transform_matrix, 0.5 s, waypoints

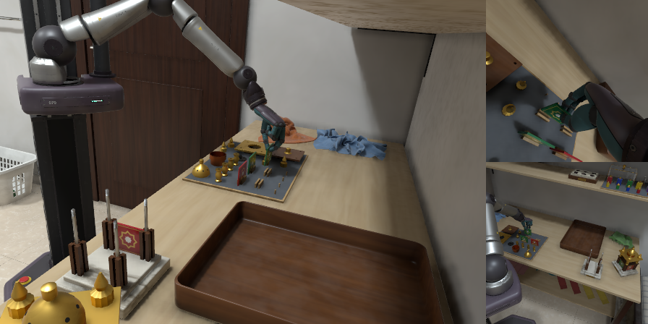R 420 563 108, 11 -14 -98, 79 62 0, 0, tips 15 39 124, 24 54 125, 6 54 125, -10 42 56, -22 42 51. Camera 1263 -113 472, -77 52 -37, 53 84 8
matrix: -0.608 0.787 0.106 0.420 0.775 0.617 -0.140 0.563 -0.175 -0.003 -0.985 0.108; gripper: 0.000; thumb: 0.015 0.039 0.124; index: 0.024 0.054 0.125; middle: 0.006 0.054 0.125; ring: -0.010 0.042 0.056; little: -0.022 0.042 0.051

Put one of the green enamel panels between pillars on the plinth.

matrix: -0.613 0.782 0.112 0.516 0.771 0.623 -0.133 0.399 -0.174 0.004 -0.985 0.177; thumb: 0.016 0.048 0.121; index: 0.023 0.049 0.123; middle: 0.006 0.049 0.123; little: -0.021 0.041 0.051
